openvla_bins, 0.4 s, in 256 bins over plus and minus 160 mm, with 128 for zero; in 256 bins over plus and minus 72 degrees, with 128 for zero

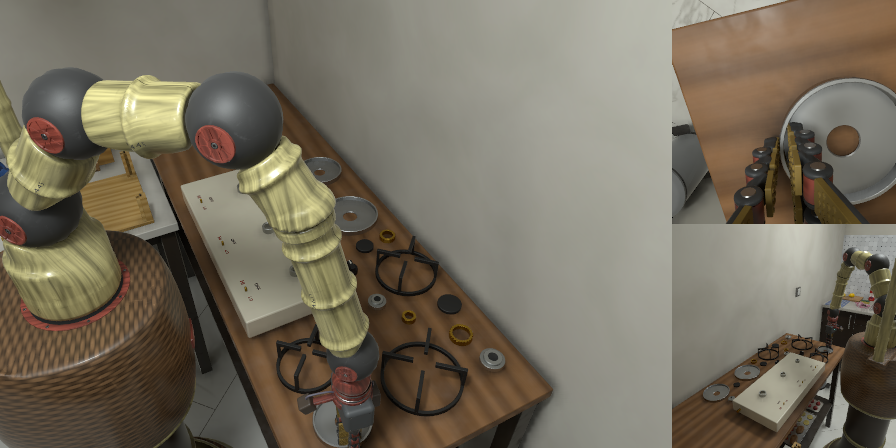R 29 412 1022, 1 76 65, -28 -63 73, 7. Base. Camera 1008, -1 -76 -66

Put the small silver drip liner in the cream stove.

128 122 123 128 128 128 0 128 128 128
